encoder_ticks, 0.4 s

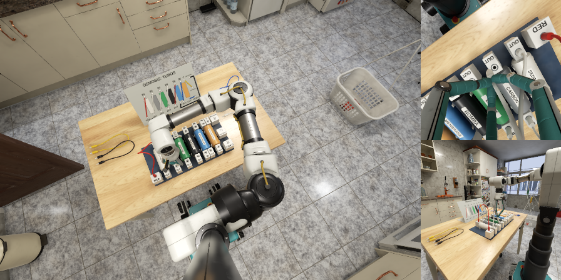R joints 85 24 -94 114 -98 86 -116, 353 22 148, 0 0 -100, 89 45 0, 0, tips 0 -3 199, 9 2 200, -5 4 200. Torso joints 382. Base. Camera 46 -30 1121, 32 -16 -93, -44 -90 0
3010,2322,979,3347,929,3032,726,0,0,-3,199,9,2,200,-5,4,200,382,0,0,2048

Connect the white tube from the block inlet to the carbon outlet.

3002,2307,974,3328,919,3026,724,24,0,15,192,-16,-9,189,20,-11,188,382,0,0,2048
